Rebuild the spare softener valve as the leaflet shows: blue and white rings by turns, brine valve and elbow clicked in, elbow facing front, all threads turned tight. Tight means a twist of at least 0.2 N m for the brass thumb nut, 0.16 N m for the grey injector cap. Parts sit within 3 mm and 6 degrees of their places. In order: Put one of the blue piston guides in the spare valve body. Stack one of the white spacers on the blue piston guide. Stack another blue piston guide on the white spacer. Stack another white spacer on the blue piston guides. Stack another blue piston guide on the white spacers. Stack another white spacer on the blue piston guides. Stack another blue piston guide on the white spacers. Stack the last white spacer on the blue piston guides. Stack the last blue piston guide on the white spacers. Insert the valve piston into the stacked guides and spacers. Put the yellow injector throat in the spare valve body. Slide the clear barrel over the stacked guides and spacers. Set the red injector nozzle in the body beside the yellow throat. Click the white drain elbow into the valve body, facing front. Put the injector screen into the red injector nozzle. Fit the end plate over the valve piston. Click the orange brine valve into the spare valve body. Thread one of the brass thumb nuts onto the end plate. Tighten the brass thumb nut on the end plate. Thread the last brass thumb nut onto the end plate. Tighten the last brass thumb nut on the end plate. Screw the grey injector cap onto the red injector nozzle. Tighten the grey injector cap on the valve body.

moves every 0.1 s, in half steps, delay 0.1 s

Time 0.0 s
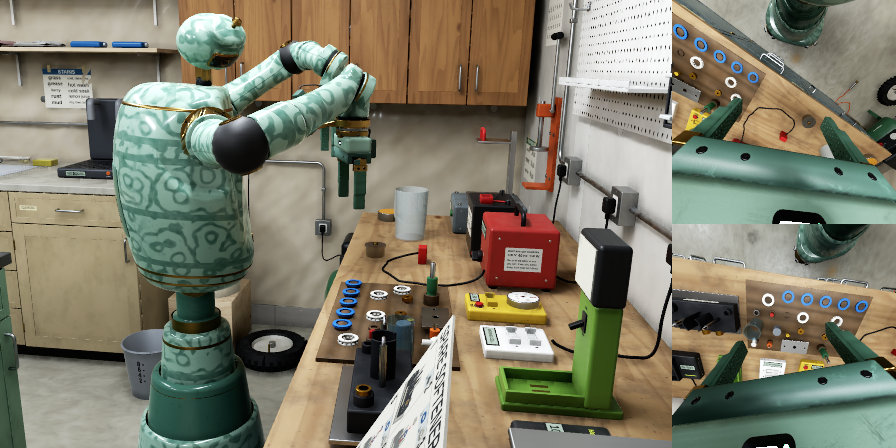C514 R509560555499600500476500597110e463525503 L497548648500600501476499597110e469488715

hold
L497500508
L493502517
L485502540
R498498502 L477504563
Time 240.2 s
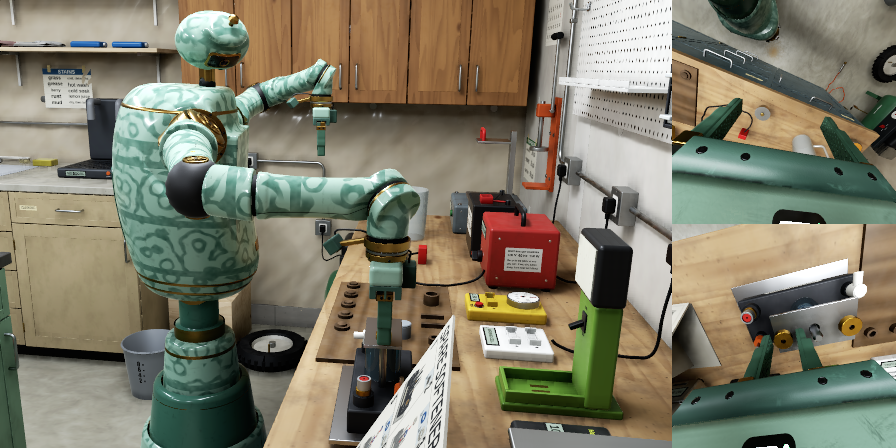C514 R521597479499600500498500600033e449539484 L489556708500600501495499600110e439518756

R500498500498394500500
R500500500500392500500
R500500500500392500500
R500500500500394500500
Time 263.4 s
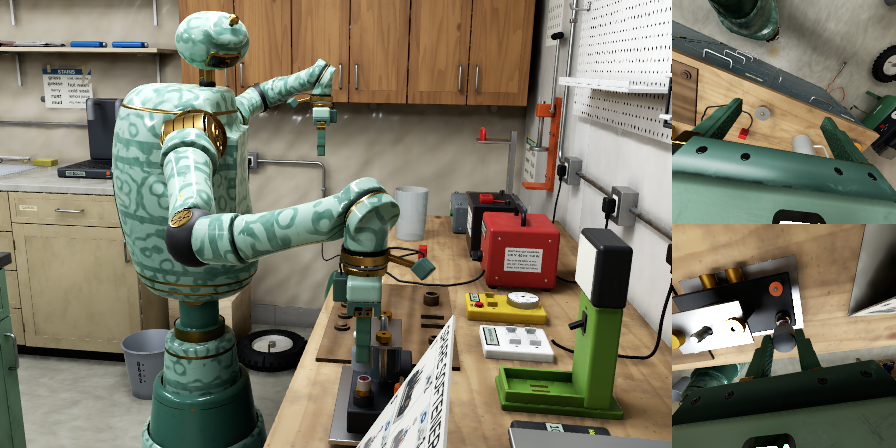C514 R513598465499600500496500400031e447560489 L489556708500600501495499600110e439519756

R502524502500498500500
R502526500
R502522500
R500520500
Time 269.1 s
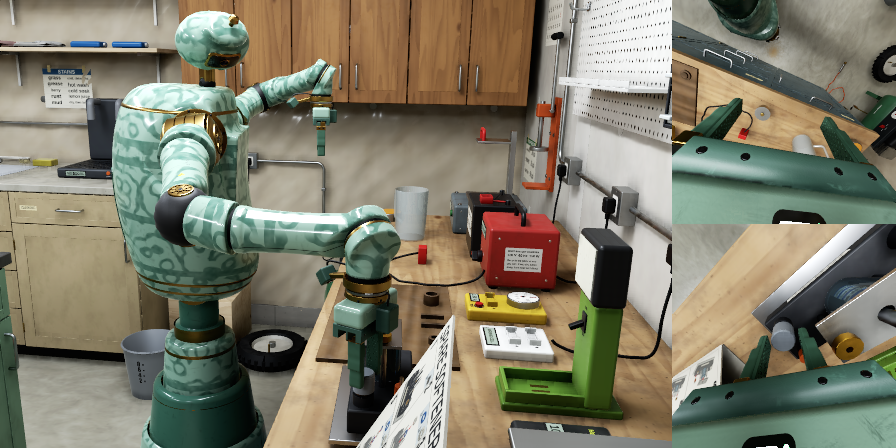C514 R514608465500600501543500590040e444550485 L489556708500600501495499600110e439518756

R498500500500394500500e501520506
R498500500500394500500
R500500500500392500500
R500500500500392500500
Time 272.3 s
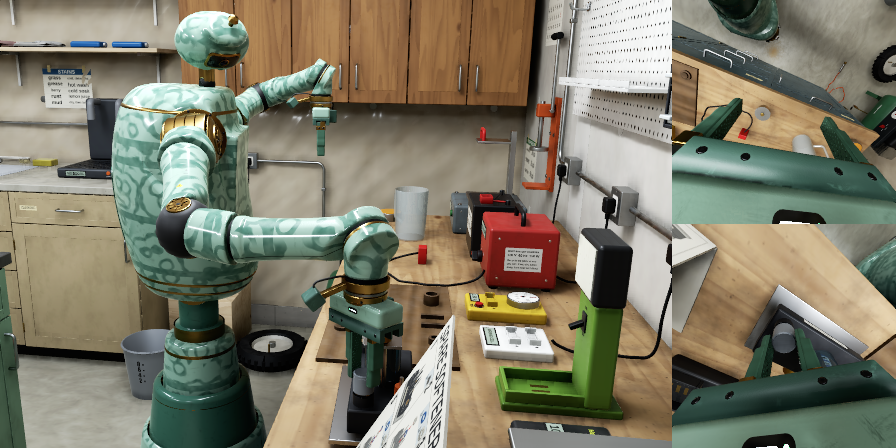C514 R513608465500600500442500582031e444556487 L489556708500600501495499600110e439519756

R502498500502608500500
R502496500502608500500
R502496500502608500500e501486496
R502496500502608500500
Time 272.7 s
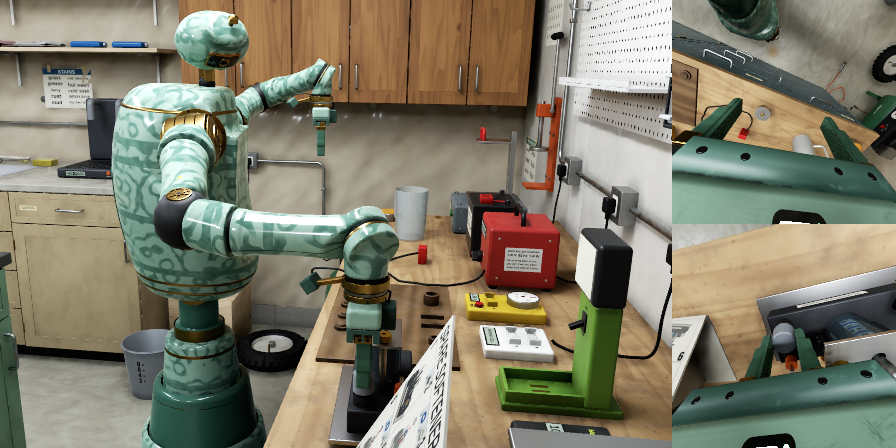C514 R513608465500600500517500598031e444552485 L489556708500600501495499600110e439518756

R502496500502606500500
R502496500500606500500
R502496500500608498500
R502496498500608498500
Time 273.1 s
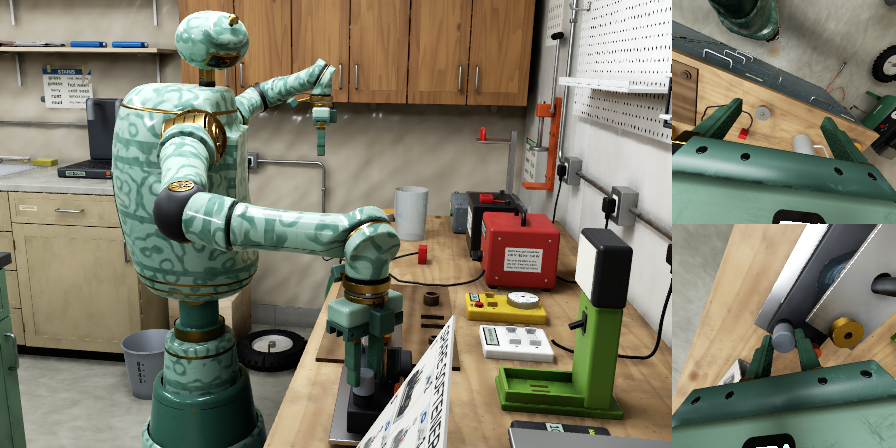C514 R513609465499600500582501557031e444549485 L489556708500600501495499600110e439518756

R502496498500608500500
R502496498500608500500
R502496498500608500500e498494500
R502496498500606500500
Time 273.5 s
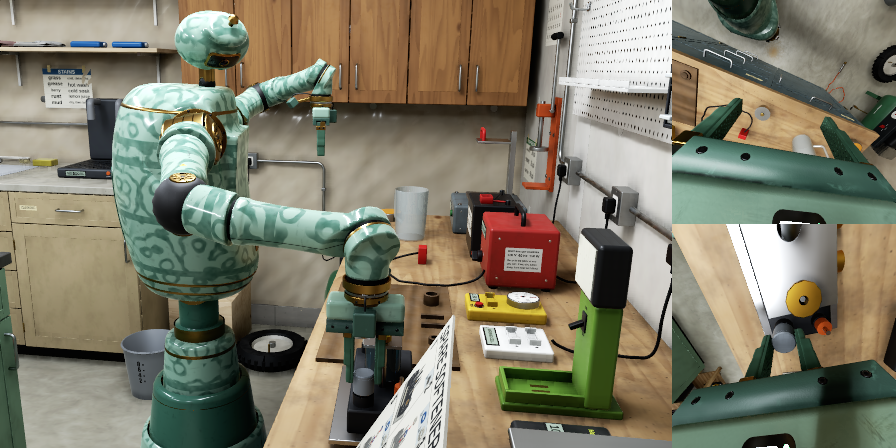C514 R513609465499600500598501482031e444545484 L489556708500600501495499600110e439518756

R502496498500584500500
R502494498500542500500
hold
hold
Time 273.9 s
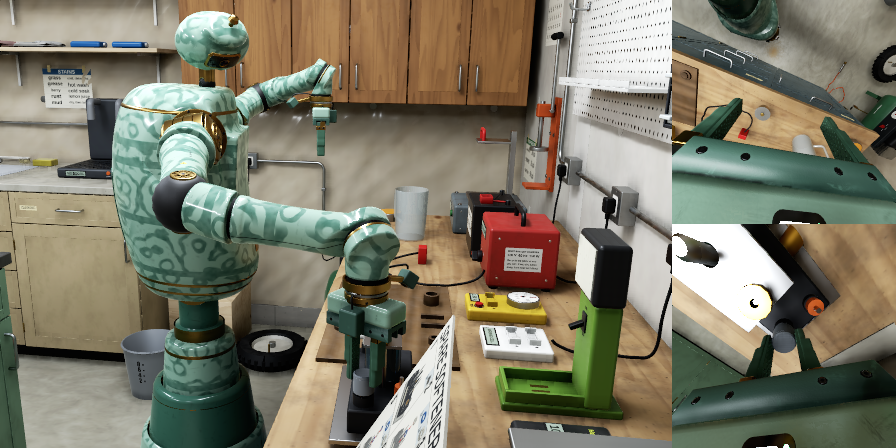C514 R513609465499600500579501439031e444545484 L489556708500600501495499600110e439519756

R502494498500500500510
R502494498500500500509
R500500502
R498502502
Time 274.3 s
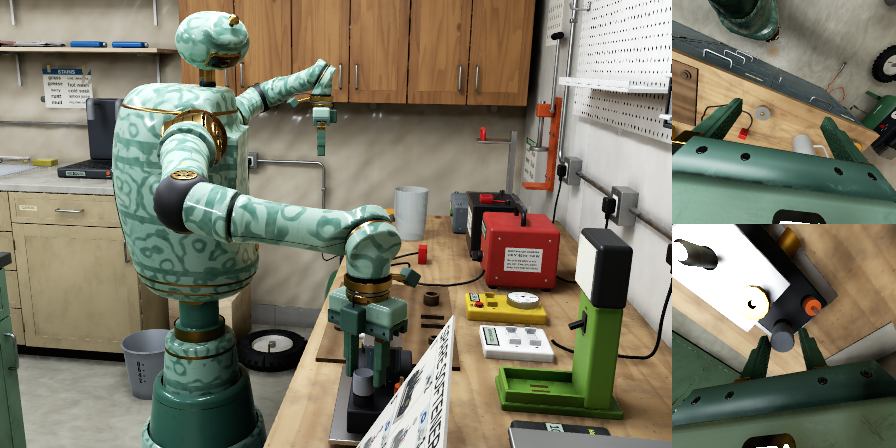C514 R514608465499600500579501438040e444545484 L489556708500600501495499600110e439519756

R498504500500492500500
R498502500500456500500
R500502500500418500500
R500500500500398500500
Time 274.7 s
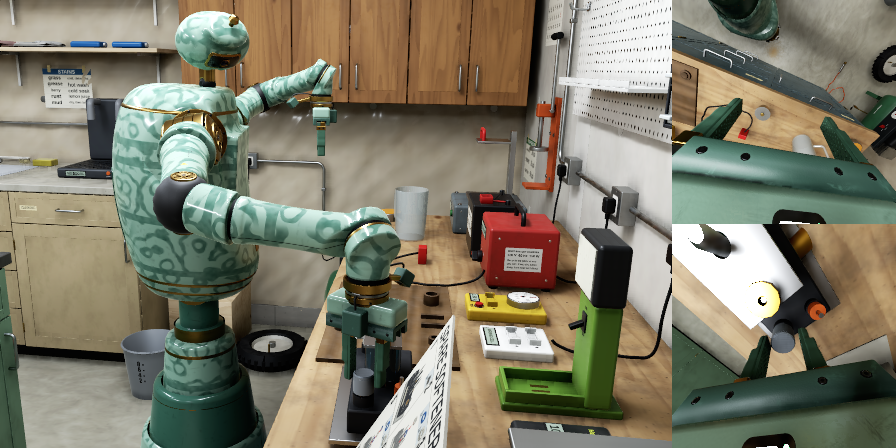C514 R513609465499600500590501456040e444545484 L489556708500600501495499600110e439519756

R500500500500394498500e500514502
R498500500500394498500
R498500500500394500500
R500498502498394500500
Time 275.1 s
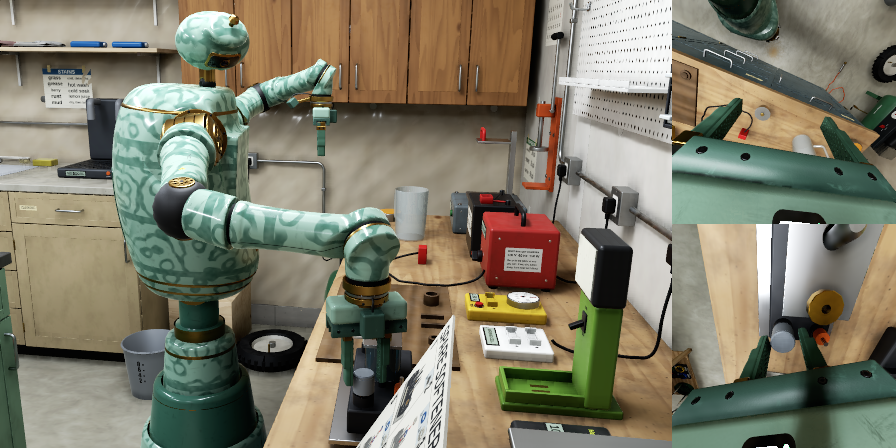C514 R513609465500600500595500532040e444547484 L489556708500600501495499600110e439519756

R500498502500394500500
R498500500500394500500e503520505
R498500500500394500500
R498500500498394500500
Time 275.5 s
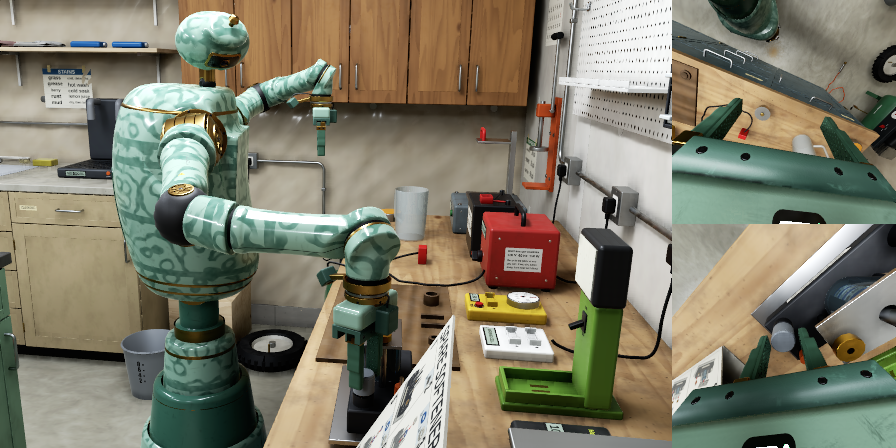C514 R513609465500600501545500589040e444550485 L489556708500600501495499600110e439519756

R500498500498394500500
R500500500500394500500e503520507
R500500500500394500500
R500500500500396500500
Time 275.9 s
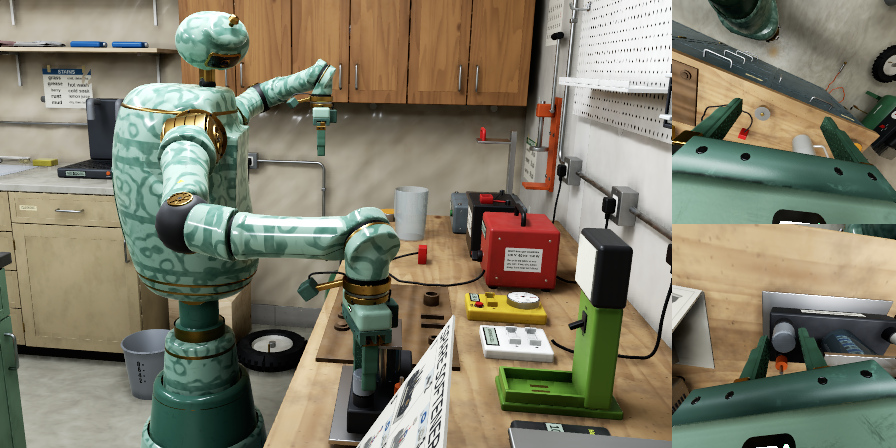C514 R513609465500600500469500595040e444553486 L489556708500600501495499600110e439519756

R500500500500396500500e503520509
R498500500500394500500
R498500500500394500500
R500500500498394500500
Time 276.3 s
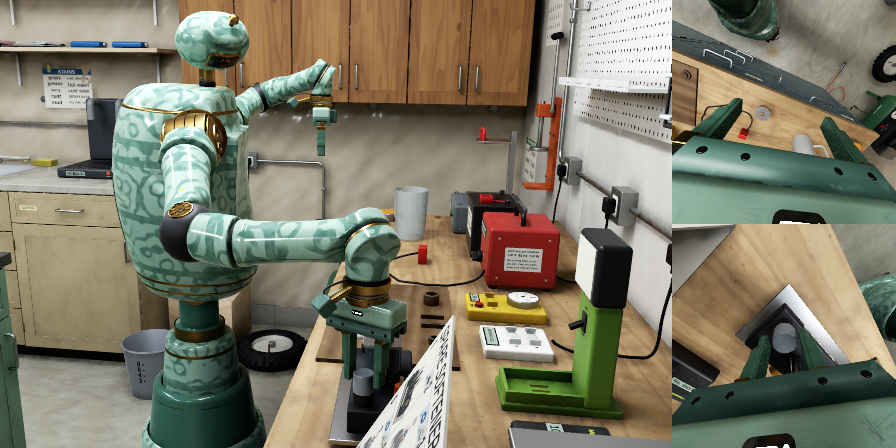C514 R513609465499600501411499546040e445557487 L489556708500600501495499600110e439518756

R500500502500394498500e503520509
R500500502500394500500
R500500500500394500500
R500498500500394500500
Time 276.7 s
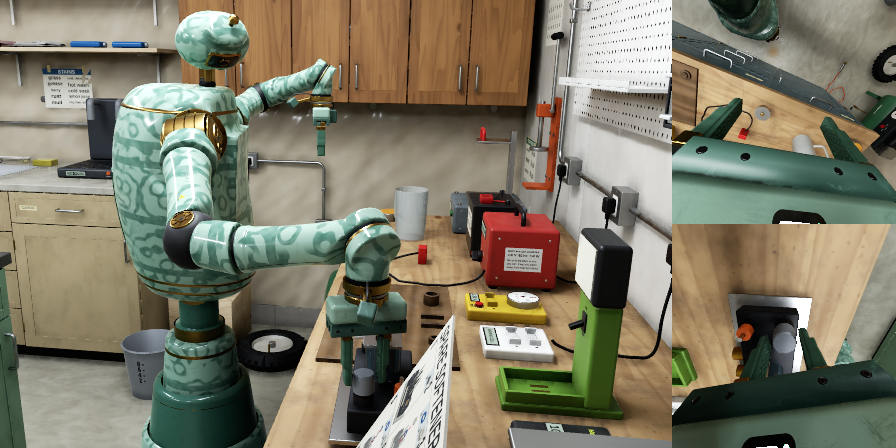C514 R514609465499600500404499471040e446561489 L489556708500600501495499600110e439518756

R498498500500402498500e503518509
R500500500500438498500
hold
R500500500498496500500
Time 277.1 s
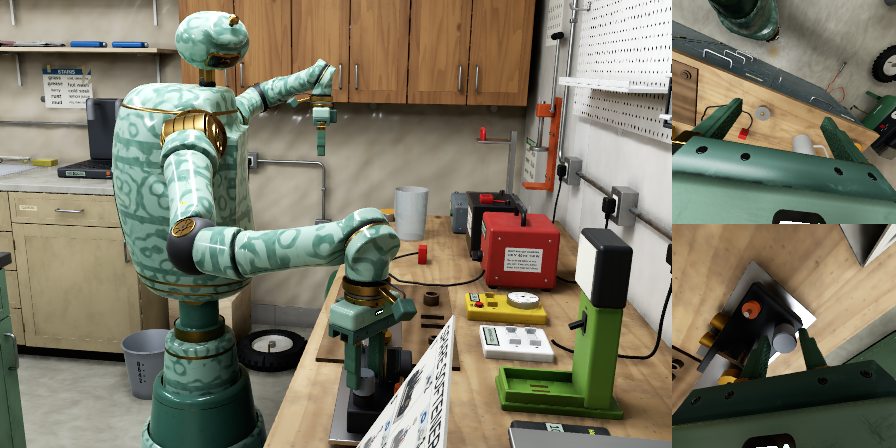C514 R514609465500600501435500424040e447564490 L489556708500600501495499600110e439519756

R498498500500500500485
hold
hold
hold
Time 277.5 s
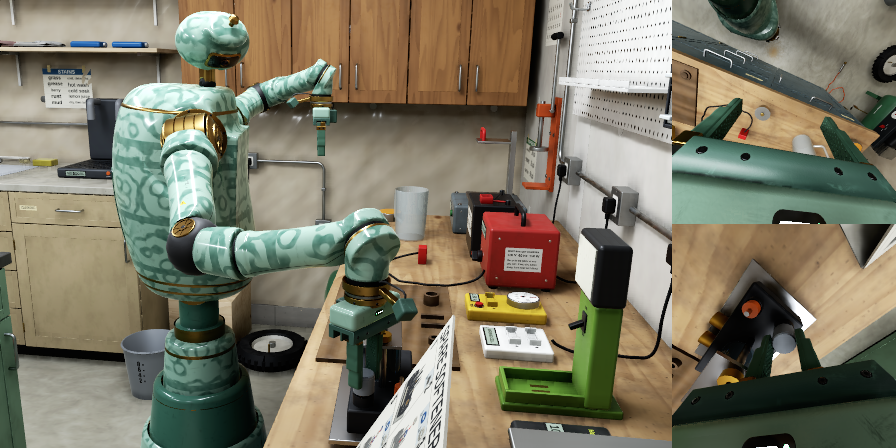C514 R513609465500600501435500424031e447564490 L489556708500600501495499600110e439519756

R500498500500508500500
R500498500500544500490
R500498500500582500500
R500498500500602500500e495486493
